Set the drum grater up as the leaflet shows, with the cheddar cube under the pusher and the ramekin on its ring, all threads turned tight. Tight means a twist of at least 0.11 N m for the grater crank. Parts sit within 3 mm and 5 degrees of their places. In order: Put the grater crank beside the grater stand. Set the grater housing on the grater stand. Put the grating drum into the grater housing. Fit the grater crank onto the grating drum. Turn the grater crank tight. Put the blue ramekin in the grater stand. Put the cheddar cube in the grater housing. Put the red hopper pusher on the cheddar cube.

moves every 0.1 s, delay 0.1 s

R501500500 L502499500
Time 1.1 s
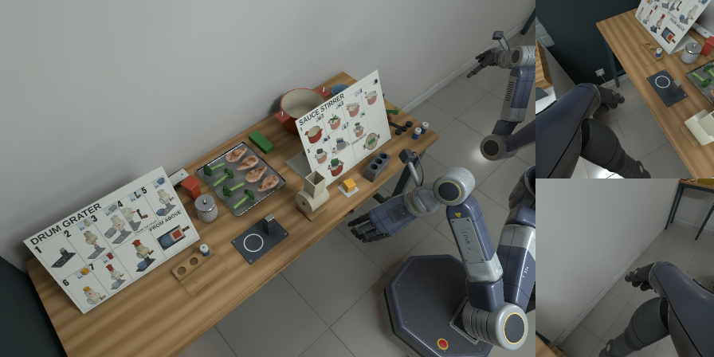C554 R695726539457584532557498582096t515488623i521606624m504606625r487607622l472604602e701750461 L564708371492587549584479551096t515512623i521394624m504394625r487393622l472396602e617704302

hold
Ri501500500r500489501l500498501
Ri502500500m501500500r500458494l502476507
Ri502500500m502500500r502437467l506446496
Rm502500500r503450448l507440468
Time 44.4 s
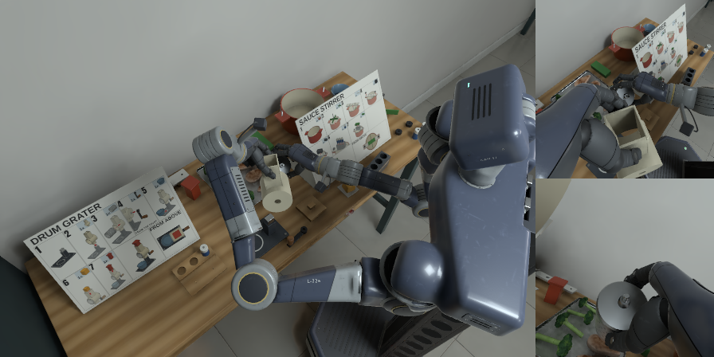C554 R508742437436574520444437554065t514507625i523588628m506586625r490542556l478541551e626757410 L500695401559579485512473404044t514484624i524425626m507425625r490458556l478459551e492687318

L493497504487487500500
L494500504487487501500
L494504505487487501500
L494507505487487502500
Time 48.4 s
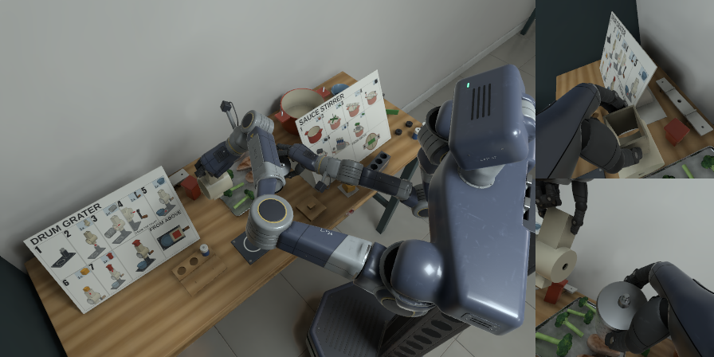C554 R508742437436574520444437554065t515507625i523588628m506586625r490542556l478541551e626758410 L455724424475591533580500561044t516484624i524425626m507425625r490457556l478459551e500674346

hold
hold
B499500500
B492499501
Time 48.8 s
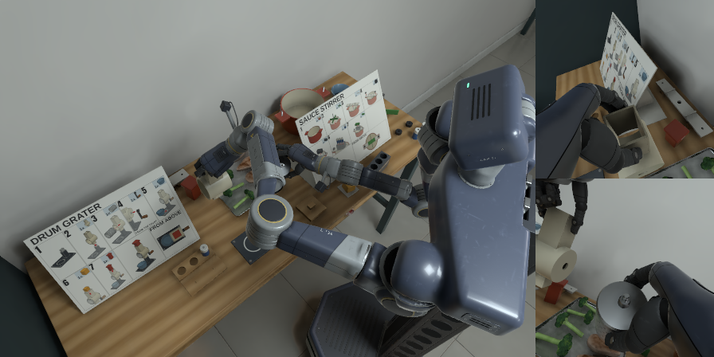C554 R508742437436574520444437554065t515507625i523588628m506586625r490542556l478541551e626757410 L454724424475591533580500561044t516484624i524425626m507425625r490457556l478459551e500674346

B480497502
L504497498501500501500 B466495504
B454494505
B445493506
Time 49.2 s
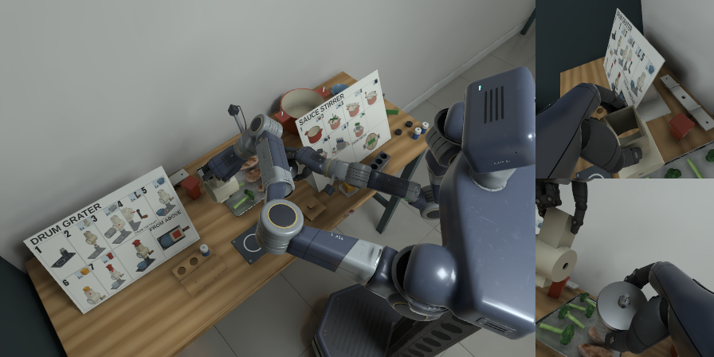C554 R516742433436574520444437554065t515507625i523589628m506586625r490542556l478542551e634757408 L463725420475591533579500561044t516484624i524425626m507425625r490457556l478459551e507674342

B441492506
B442492506
B447493505
B456494505
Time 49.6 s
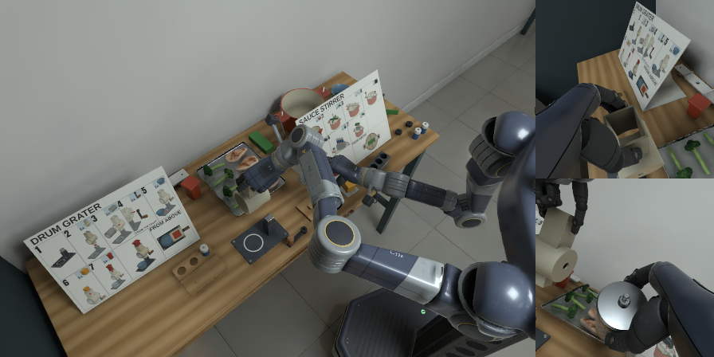C554 R541741423435574519443437552065t515507625i523588628m506586625r490542556l478542551e656757400 L488723409473590533578500562044t516484624i524425626m507425625r490457556l478459551e531674333

B467495504
B480497502
hold
hold
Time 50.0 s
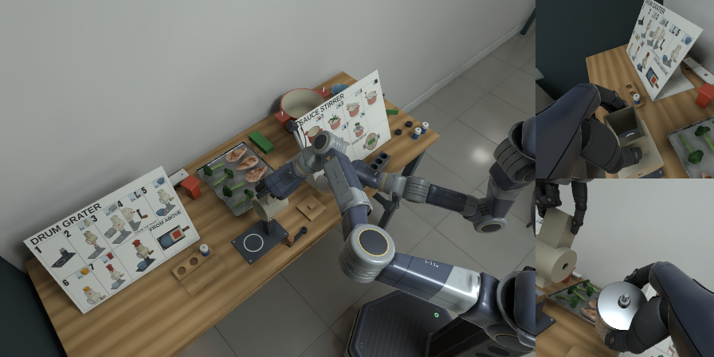C554 R553741419435574518443437552065t515507625i523588628m506586625r490542556l478541551e670758396 L499724404473591533577500563044t516484624i524425626m507425625r490457556l478459551e546674328

hold
hold
hold
hold
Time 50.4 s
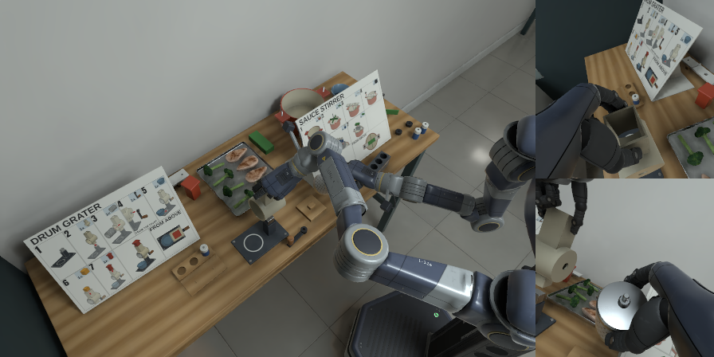C554 R551742419435574518442437552065t515507625i523588628m506586625r490542556l478541551e670758396 L497725404474591533577500563044t516484624i524425626m507425625r490457556l478459551e546674328

hold
hold
hold
L500506498501500499500
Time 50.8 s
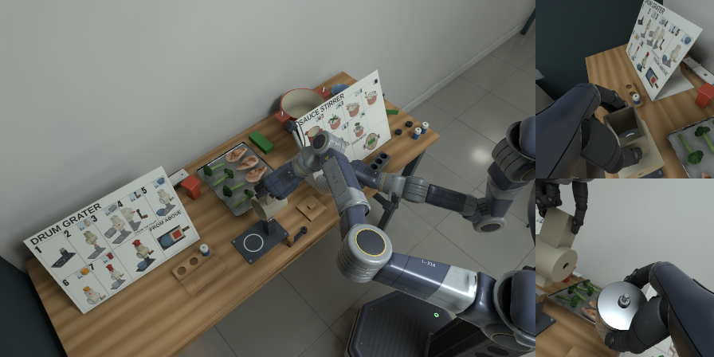C554 R552742419435574518443437552065t515507625i523588628m506586625r490542556l478541551e670757396 L498724404473591533577500563044t516484624i524425626m507425625r490457556l478459551e546674327

L501511498
L502511498501501499500
L502510498
L501509498
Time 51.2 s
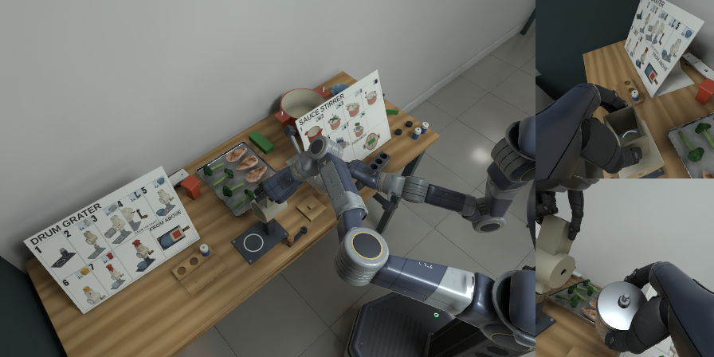C554 R551742419435574518443437552065t515507625i523588628m506586625r490542556l478542551e670757396 L498729404475591534578498563044t516484624i524425626m507425625r490457556l478459551e545676327

L501508499
L501510499
L502512499
L502511499
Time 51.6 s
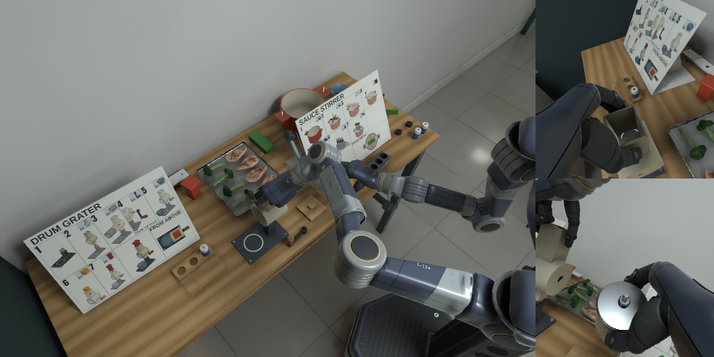C554 R551742419435574518443437552065t515507625i523588628m506586625r490542556l478541551e670757396 L498733404475591534578498563044t516484624i524425626m507425625r490457556l478459551e545679326

L501507499
L501503499
hold
hold
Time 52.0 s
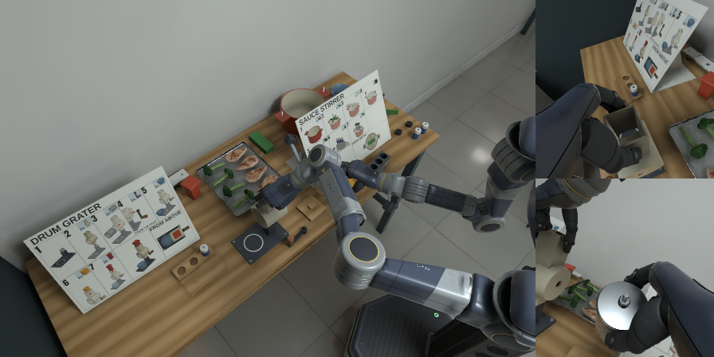C554 R552742419435574518443437552065t515507625i523588628m506586625r490542556l478541551e670757396 L498736404475591534578498563044t516484624i524425626m507425625r490457556l478459551e545681327

hold
R501499499 L500502499t500482497i499509498m500508498
Lt499500500i500501500m500501500
L501502499t500501500i500498500m500499500
Lt500502500i500497500m500497500
Lt500502500i500496500m500496500
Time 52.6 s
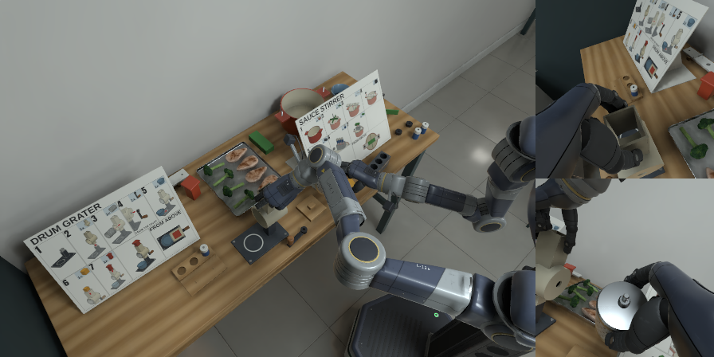C554 R552742419435574518443437552065t515507625i523588628m506586625r490542556l478542551e670757396 L498736404475591534578498563048t515486625i524423626m507423625r490457556l478459551e545681327

Lt500506500i500494500m500493500r500501502l500501501
Lt500504500i500496500m500496500r500502504l501503503
Lt500501500r500501503l501502505
Lr500501506
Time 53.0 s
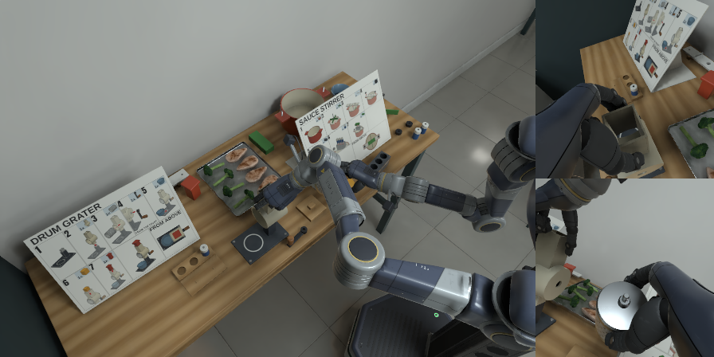C554 R552742419435574518443437552065t515507625i523588628m506586625r490542556l478541551e670757396 L498737404475591534578498563058t515491625i524418626m507417625r490459559l478461553e545681327

Lt500498500l500500502
Lr500501505l500499503
Lr500500502
L502492497t500509500i500491500m499491500r500500502l500500502e500492500
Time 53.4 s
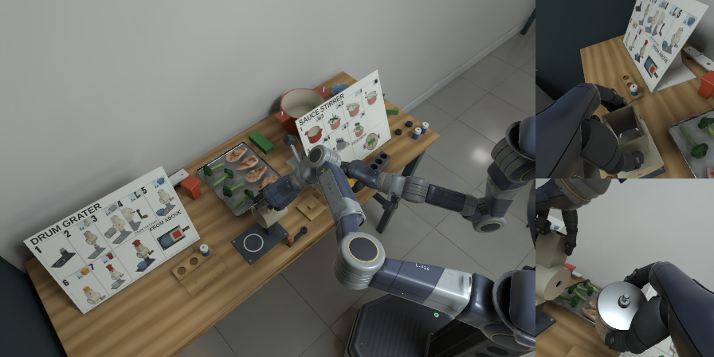C554 R552742419435574518443437552065t515507625i523588628m506586625r490542556l478541551e670757396 L498737404475591534578498563057t515489625i524418626m507417625r490460565l478461557e545681327

L504481495t500517500i500483500m499483500l500500501
L507469492t500520499i499482500m500478500l500500501
L509459489t500515498l501500501
L509453487i500493498e499476488
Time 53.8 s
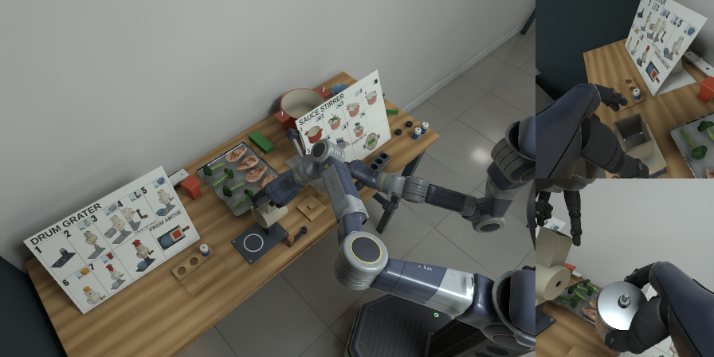C554 R552742419435574518443437552065t515507625i523588628m506586625r490542556l478541551e670758396 L500727401475591534578498563095t515508624i524399626m506397626r490460566l478460559e545676324

L509451488e501474488
R500498495498499500500 L509453485502504501500i500497499e500474479
R498494488495497500500 L510458479505509503500
R496489481491494500500 L511462474507513504500
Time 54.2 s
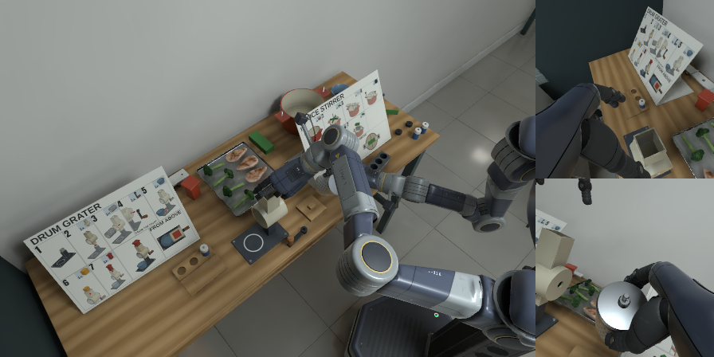C554 R551741418435574515442438553065t515507625i523588628m506586625r490542556l478541551e670758396 L504706396475589537581498559096t515512623i524394624m507394625r490460566l479461559e544665317

R494486475488493500500 L511465472509515505500
R493483474487492500500 L511469473510515505500
R492481475486490500500 L511472476510514505500e502506450
R492479480485490500500 L511476479510513505500e502516454
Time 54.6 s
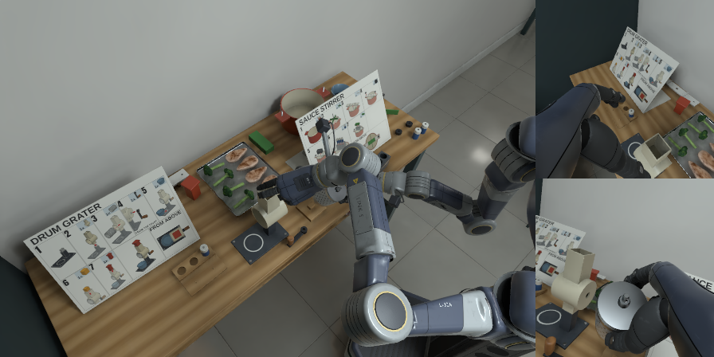C554 R548735406434575494436448556065t515507625i523588628m506586625r490542556l478541551e663759395 L508692385478581554592498540096t515513623i524394624m507394625r490460566l479461559e544660294

R492478482485490500500 L510480480510513506500e504521456
R492477484486490501500 L510484482511512507500e507522457
R491476486486490501500 L510489483512512507500e511521459
R491475488486489501500 L510493485512511508500e512526462
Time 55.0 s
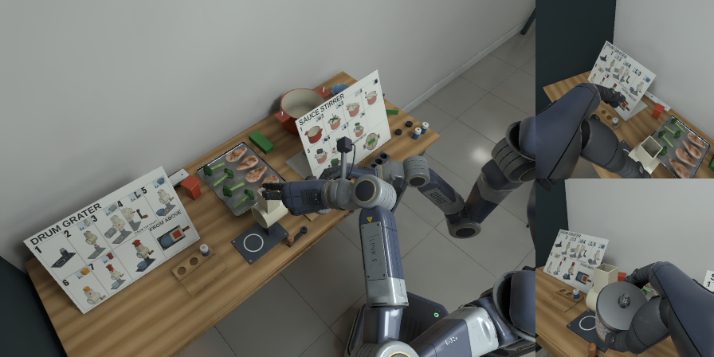C554 R544726398437571468427460556065t515507625i523589628m506586625r490542556l478542551e650758392 L512683377483570570598502522096t515513623i524394624m507394625r490460566l479461559e546668274

R490474489487489501500 L510496487512510508500
R489472492487489501500 L510499489512510509500
R489471494486489501500 L509501490511510510500
R488470496487489501500 L509504491511510510500
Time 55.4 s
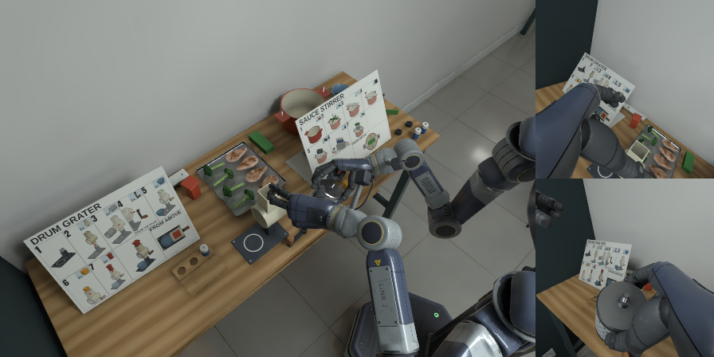C554 R539714392444561445419470550065t515507625i523589628m506586625r490542556l478542551e635755391 L516681372487554583599513508096t515513623i524394624m507394625r490460566l479461559e551681259

R487469498487489501500 L509505492512510510500
R486468500487488501500 L509507493511509510500e522541483
R485467502487488501500 L508508495510508510500e522538487
R484467505488488502500 L507507496509507509500e520532492
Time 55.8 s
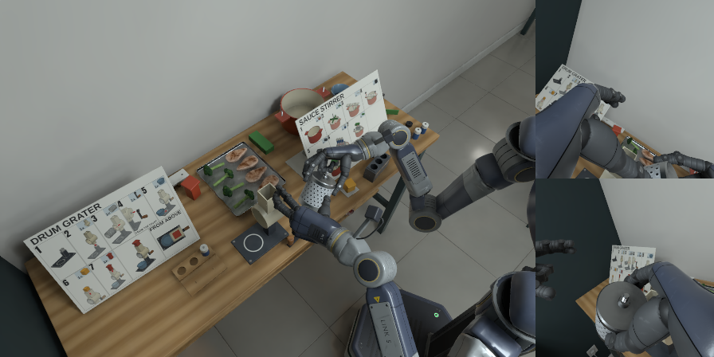C554 R533700390455548425411478539065t515507625i523589628m506586625r490542556l478541551e618747393 L519684368492538592596527497096t515513623i524394624m507394625r490460566l479461559e560699250

R484467507489489502500 L506505497507505507500
R486471508491491502500 L505503499504503504500
R489476507493493501500
R494485505496495501500
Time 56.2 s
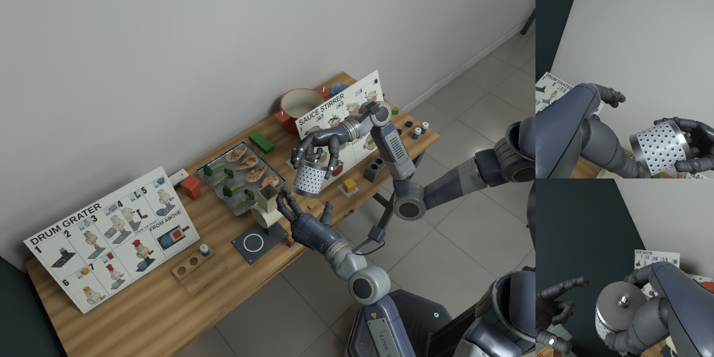C554 R526686392467535412406481528065t515508625i523589628m506586625r490542556l478541551e605737397 L521685367495529596593536494096t515513623i524394624m507394625r490460566l479461559e567710247

R499493503498498501500
hold
hold
L502500500
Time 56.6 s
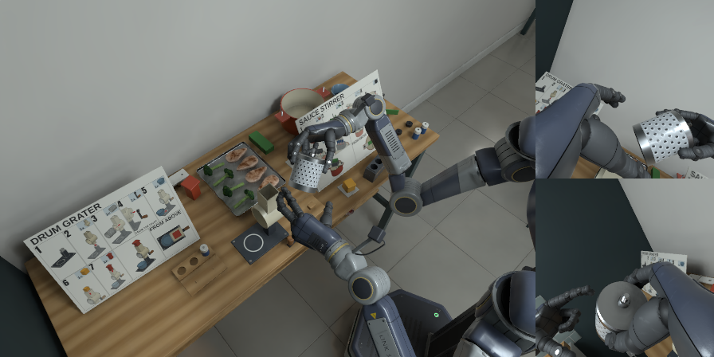C554 R525684393470532410405481525065t515508625i523589628m506586625r490542556l478541551e601733399 L521685367495529596593536494096t515513623i524394624m507394625r490460566l479461559e567710247

hold
hold
R501500501 L502499502
Rt500529497i500497500m500479495
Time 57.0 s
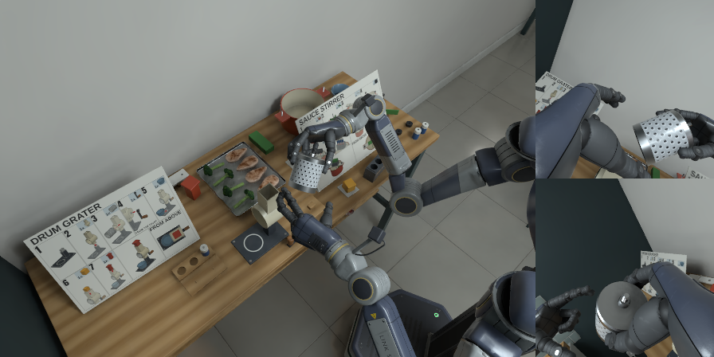C554 R525684393470532410405481525065t515508625i523589628m506586625r490542556l478541551e602733399 L521685367495529596593536494096t515513623i524394624m507394625r490460566l479461559e568710247

R502500501
L502500501
R502499501
R502499501
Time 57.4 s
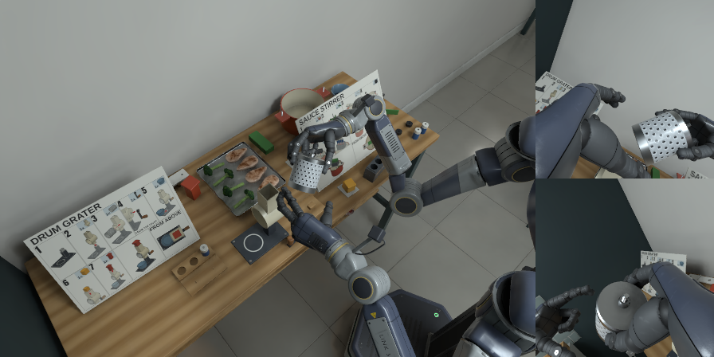C554 R525684393470532410405481525065t514508625i523588627m506586625r490542556l478541551e602733399 L521686368495529596593536494096t515513623i524394624m507394625r490460566l479461559e567710247

R502503501e498502499 L502503500e499503500
R502510500e499510498 L502510500e499510500
R502517500e499517499 L502517501e499517500
R501522500e501522500 L502523501e500523501
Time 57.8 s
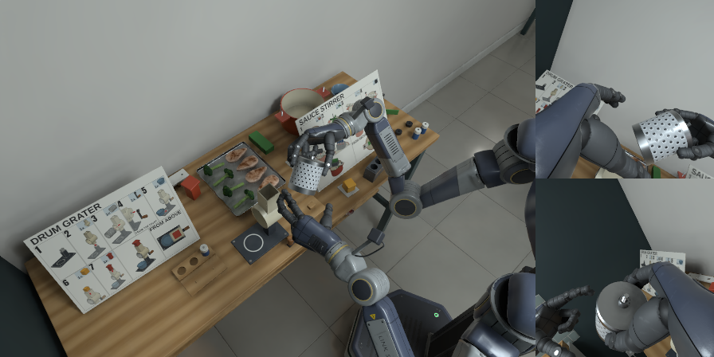C554 R525687393470532410405481525065t514508625i523588627m506586625r490542556l478541551e602735398 L521689368495529596593536494096t515513623i524394624m507394625r490460566l479461559e567712247

R501525501e502524500 L502526501e502526501
R502523501e501522500 L501522500e501524501
R502520501e500521500 L502520500e500521501
R502519500e499520501 L502519500e499519500
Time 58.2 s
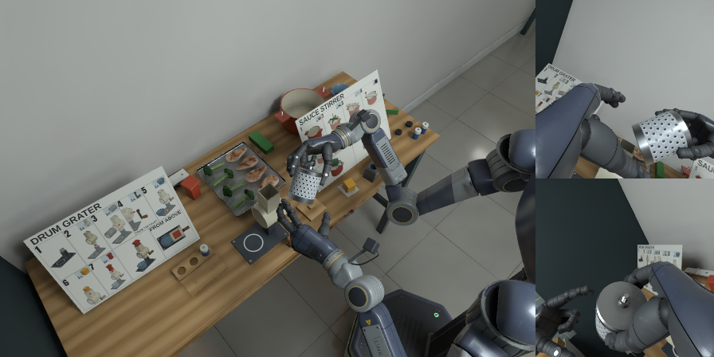C554 R525698393470532410405481525065t514508625i523588627m506586625r490542556l478542551e602745398 L521700368495529596593536494096t515513623i524394624m507394625r490460566l479461559e568723247

R502519500e499520501 L502519500e499520500
R502519501e499520500 L501520501e499520501
R502519501e499520500 L501520501e499520501
R501518500e498519501 L502518501e498519500
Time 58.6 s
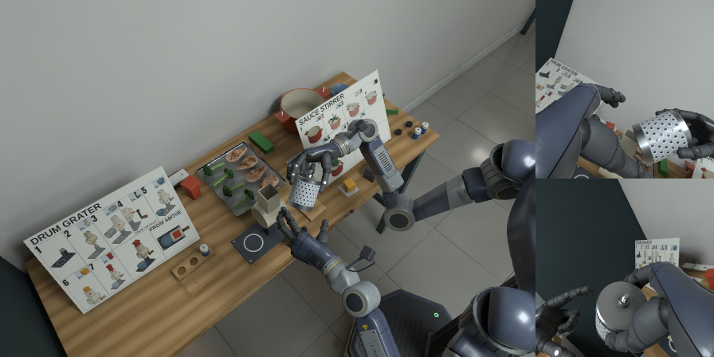C554 R525707393470532410405481525065t514508625i523588627m506586625r490542556l478541551e602754398 L521709368495529596593536494096t515513623i524394624m507394625r490460566l479461559e568732247

R501513500e496516501 L502512500e497514500
L502505500
hold
hold
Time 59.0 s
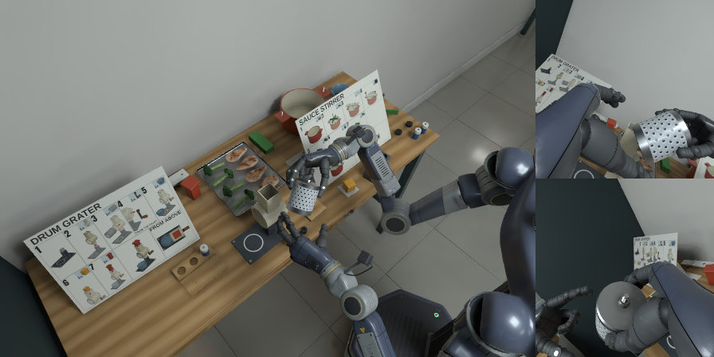C554 R524711393470532410405481525065t514508625i523588627m506586625r490542556l478542551e601761398 L521713368495529596593536494096t515513623i524394624m507394625r490460566l479461559e567738247

hold
hold
L501503511
L501507520499500500500t500496501i500508501m500504500
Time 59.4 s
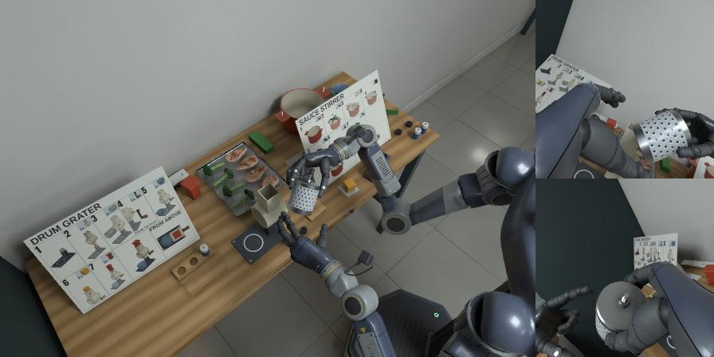C554 R525712393470532410405481525065t514508625i523588627m506586625r490542556l478541551e601761398 L521713368495529596593536494096t515513623i524394624m507394625r490460566l479461559e567738247

R502500501 L500508522t500495501m500505500
L500507519499499500500t500495501m500505500
L501506517t500496501m500501500
L501506516t500493501i500502500m500502500r500500499e492509517
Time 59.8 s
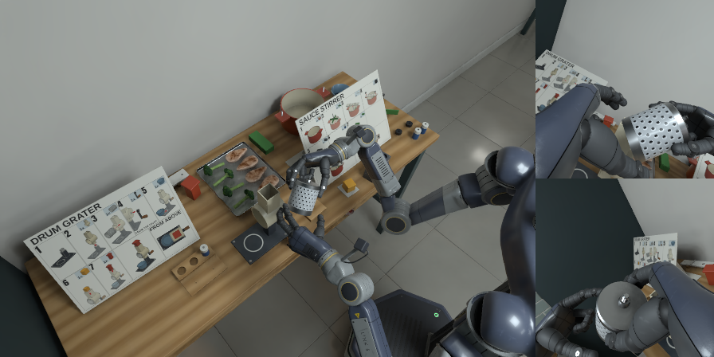C554 R525712394470532410405481525065t514508625i523588627m506586625r490542556l478541551e601761398 L521717377495530595593535494092t515507624i523402625m507399625r490460566l479461559e563744256

L501506516t500498500i501500500m500503500r499500500e493507516
Rt502529497m501479495 L501506515t500497500i500501500m500502500r500500499
L501503510t500502499i500499500m500502500r500500501
Lm500501500
